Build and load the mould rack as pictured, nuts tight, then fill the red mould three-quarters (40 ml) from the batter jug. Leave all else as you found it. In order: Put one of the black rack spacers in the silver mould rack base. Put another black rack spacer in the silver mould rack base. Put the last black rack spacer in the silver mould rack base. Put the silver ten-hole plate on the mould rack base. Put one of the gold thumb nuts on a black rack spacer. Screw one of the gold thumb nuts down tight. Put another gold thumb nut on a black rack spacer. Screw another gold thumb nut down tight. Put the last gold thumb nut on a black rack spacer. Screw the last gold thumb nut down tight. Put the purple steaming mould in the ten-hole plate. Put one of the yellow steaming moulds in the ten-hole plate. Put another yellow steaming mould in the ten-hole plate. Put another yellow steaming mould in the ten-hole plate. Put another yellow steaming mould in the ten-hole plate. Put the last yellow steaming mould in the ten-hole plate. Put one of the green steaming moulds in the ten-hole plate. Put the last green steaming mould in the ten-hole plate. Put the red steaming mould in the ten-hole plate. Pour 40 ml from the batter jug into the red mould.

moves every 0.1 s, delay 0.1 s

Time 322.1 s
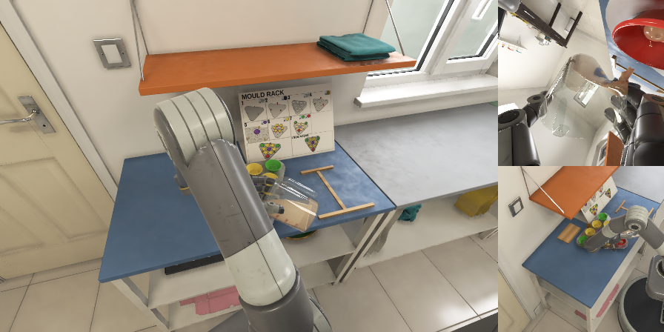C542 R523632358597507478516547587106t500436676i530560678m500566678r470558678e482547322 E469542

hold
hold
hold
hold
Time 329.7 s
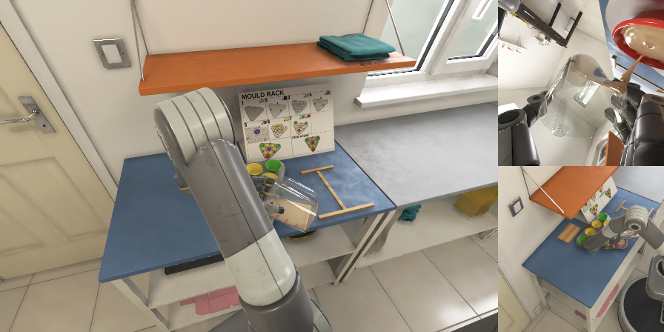C542 R523632358597507478516547587106t500436676i530560678m500566678r470558678e482547322 E469542

hold
hold
hold
hold
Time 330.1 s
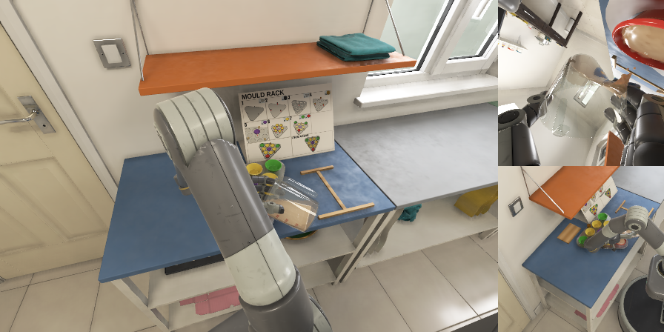C542 R523632358597507478516547587106t500436676i530560678m500566678r470558678e482547322 E469542

hold
hold
hold
hold
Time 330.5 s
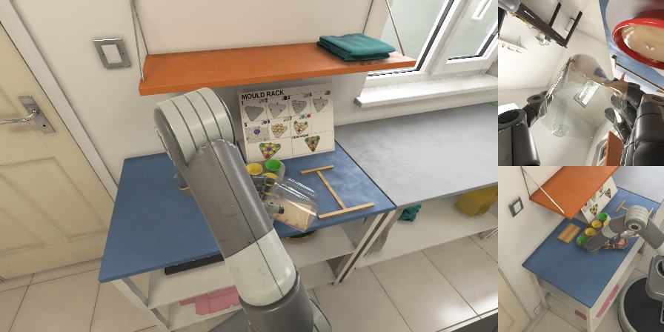C542 R523632358597507478516547587106t500436676i530560678m500566678r470558678e482547322 E469542

hold
hold
hold
hold
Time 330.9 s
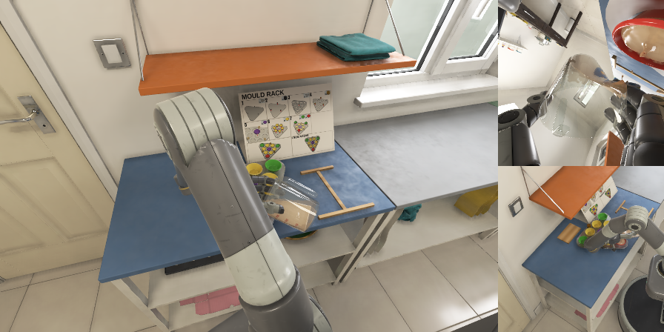C542 R523632358597507478516547587106t500436676i530560678m500566678r470558678e482547322 E469542

hold
hold
hold
hold
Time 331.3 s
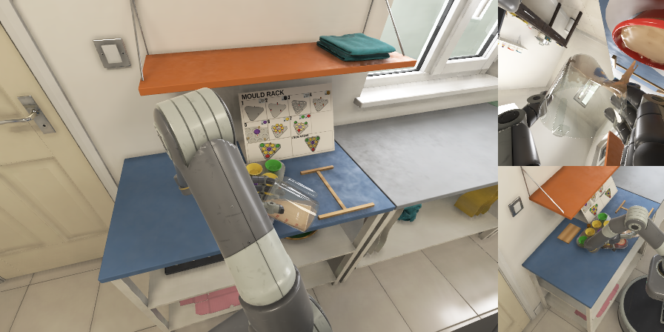C542 R523632358597507478516547587106t500436676i530560678m500566678r470558678e482547322 E469542

hold
hold
hold
R503498499502500505500
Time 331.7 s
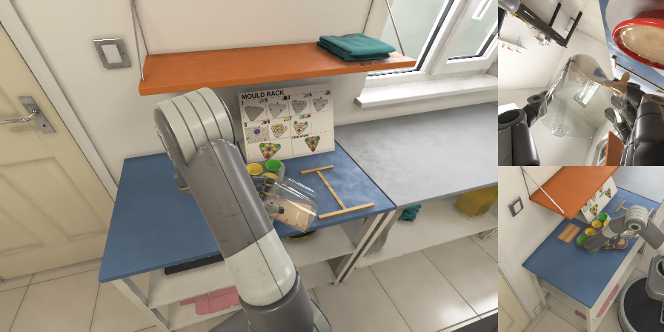C542 R523632358597507478516547587106t500436676i530560678m500566678r470558678e482547322 E469542

R506496498504500511500
R508495497505500515500
R507495497506500517500
R507496497507500517500
